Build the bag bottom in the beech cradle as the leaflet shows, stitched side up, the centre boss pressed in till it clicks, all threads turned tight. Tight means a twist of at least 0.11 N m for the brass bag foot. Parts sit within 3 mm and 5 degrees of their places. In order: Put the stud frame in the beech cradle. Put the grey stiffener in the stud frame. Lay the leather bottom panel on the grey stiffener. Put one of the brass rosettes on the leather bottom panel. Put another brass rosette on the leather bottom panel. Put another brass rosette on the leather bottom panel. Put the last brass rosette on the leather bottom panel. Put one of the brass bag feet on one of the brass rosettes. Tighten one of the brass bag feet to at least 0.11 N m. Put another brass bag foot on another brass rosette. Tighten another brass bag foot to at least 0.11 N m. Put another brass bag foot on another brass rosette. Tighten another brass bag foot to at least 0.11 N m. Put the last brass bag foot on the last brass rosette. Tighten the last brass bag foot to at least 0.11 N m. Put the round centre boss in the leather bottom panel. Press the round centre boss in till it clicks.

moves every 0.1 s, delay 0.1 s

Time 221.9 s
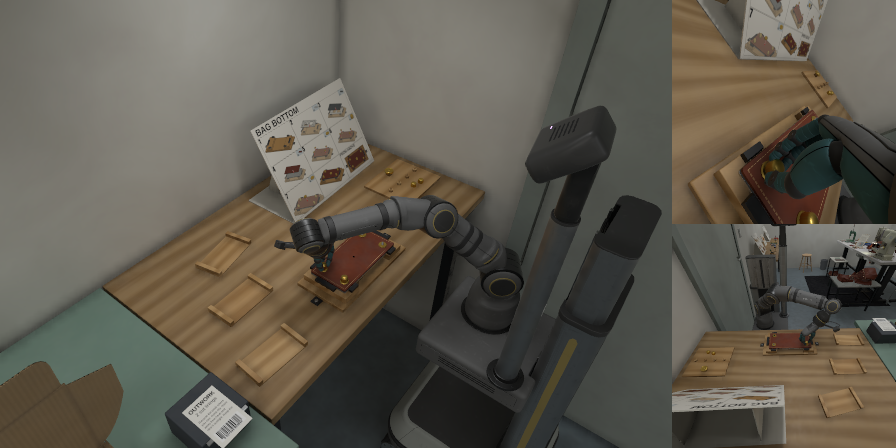C541 R494740486500600500541500591009t512527604i521549606m505549606e560699485

R501499500500488500500t500499500i500501500m500501500
R500499500500481500500i500501500
R500499500500466500500t499498500i500502500m500502500
R500499500500453500500t500498500i500502500m500503500
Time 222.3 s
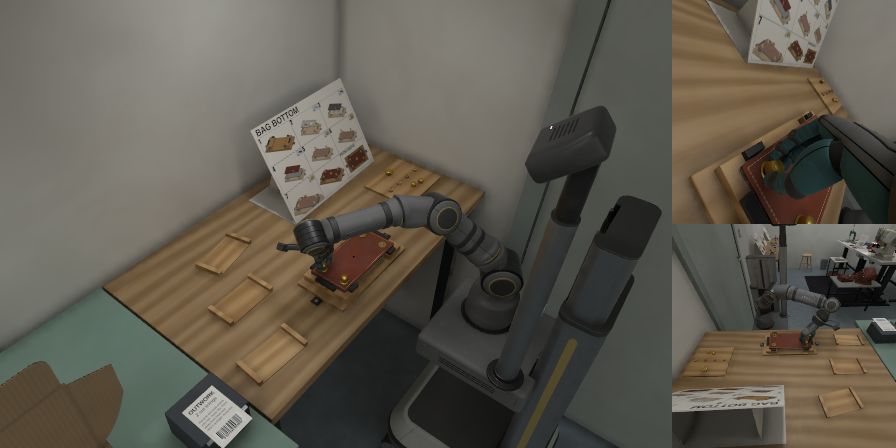C541 R494740486500600500532500595012t513526604i521551606m505550606e562696486

R500499500500442500500t500496500i500505500m500505500
R501499500500437500500t500498500i499505499m500506499
R501499501500435500500
R502499501500435500500i499501500m501501500
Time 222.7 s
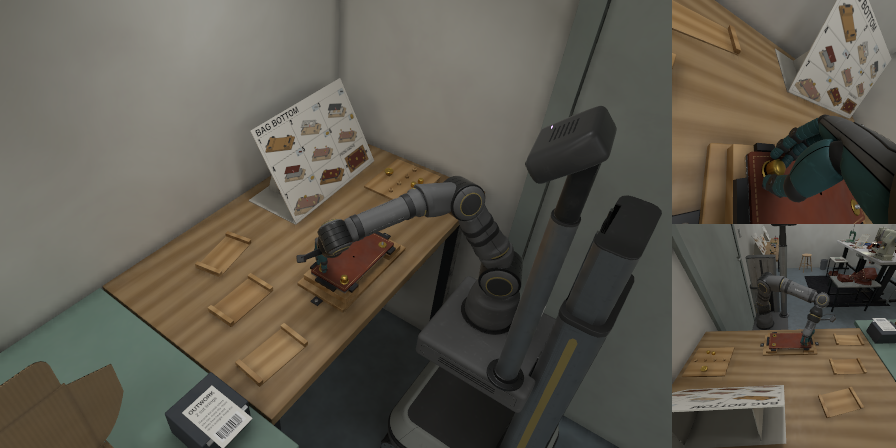C541 R494740486500600500474500597020t513523604i521555606m505555605e576686489

R501499501499435500500
R501499501499435500500
R500499501499437501500
R499498502499440502500
